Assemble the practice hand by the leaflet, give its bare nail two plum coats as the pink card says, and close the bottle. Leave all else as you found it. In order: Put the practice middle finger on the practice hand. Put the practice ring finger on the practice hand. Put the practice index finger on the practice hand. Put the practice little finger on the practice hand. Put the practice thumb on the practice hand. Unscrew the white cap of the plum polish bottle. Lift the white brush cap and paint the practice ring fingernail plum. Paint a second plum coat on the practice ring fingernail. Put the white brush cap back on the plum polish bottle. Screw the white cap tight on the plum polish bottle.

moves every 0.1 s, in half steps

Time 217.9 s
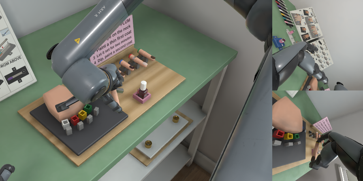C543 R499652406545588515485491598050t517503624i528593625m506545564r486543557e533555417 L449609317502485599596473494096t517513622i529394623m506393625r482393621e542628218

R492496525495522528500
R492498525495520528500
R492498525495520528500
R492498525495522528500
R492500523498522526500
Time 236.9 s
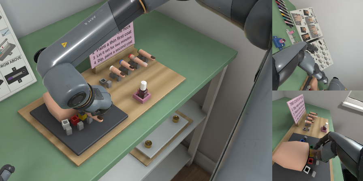C543 R481660399471593520582513556001t517535623i525560624m506545564r486543556e533569417 L449609317502485599596473494096t517513622i529394623m506393625r482393621e542628218

R500512502
R500510502
R500500500
hold
hold
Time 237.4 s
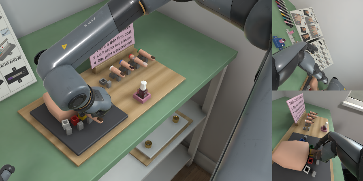C543 R481661399471593521582513556001t517535623i525560624m506545564r486543556e533570417 L449609317502485599596473494096t517513622i529394623m506393625r482393621e542628218

hold
hold
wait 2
R500504502
R500506502
R500508502
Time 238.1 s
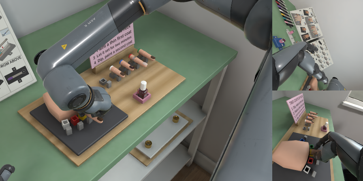C543 R481661399471593521582513556001t517535624i525560624m506545564r486543556e533570417 L449609317502485599596473494096t517513622i529394623m506393625r482393621e542628218

hold
R500506502
hold
R500500502
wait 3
R500500500
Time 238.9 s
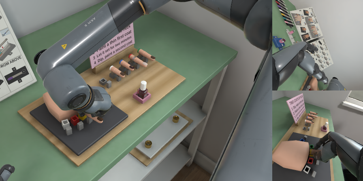C543 R481661399471593521582513556001t517535624i525560624m506545564r486543556e533570417 L449609317502485599596473494096t517513622i529394623m506393625r482393621e542628218

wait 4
Rt501508498i499493498
Rt499500500i500499500
Rt500499500i500501500
Rt501498500i500501500
Rt501498500i500502500
Rt501498500i500503500
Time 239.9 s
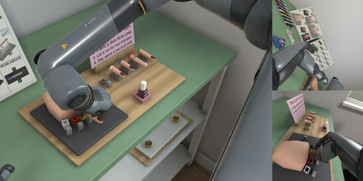C543 R481661399471593521582513556006t517532624i525562625m506545564r486543556e533570417 L449609317502485599596473494096t517513622i529394623m506393625r482393621e542628218

Rt500493500i500506500m500499504r500498504
Rt500494500i500504500m500500506r500497506
Rt500496500i500502500m500500506r500498507
Rm500500506r500500506
Rm500499505r500500504
